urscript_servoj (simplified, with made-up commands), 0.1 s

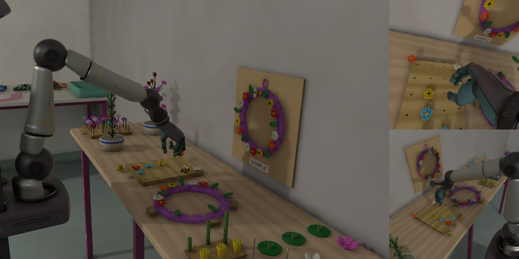R joints 4 12 -2 104 1 35 27, 542 -23 98, -5 29 -96, 86 -47 -18, 23, tips 15 28 124, 24 66 126, 6 65 126, -10 40 66, -21 39 59. Torso joints 466. Base. Camera -92 -1206 557, 51 82 -26, 85 -52 3
servoj([0.0773, 0.2037, -0.0356, 1.8106, 0.0131, 0.6193, 0.4724])
rq_move(195)
set_thumb([0.015, 0.028, 0.124])
set_index([0.024, 0.066, 0.126])
set_middle([0.006, 0.065, 0.126])
set_ring([-0.010, 0.040, 0.066])
set_little([-0.021, 0.039, 0.059])
set_torso([0.466])
set_base([0.000, 0.000, 0.0000])

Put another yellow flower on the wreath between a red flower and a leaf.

servoj([-0.2449, 0.0959, -0.1096, 1.9720, -0.5359, 0.6443, 1.2407])
set_thumb([0.015, 0.029, 0.125])
set_index([0.024, 0.065, 0.125])
set_middle([0.006, 0.065, 0.125])
set_ring([-0.010, 0.040, 0.065])
set_base([0.000, 0.000, -0.0001])
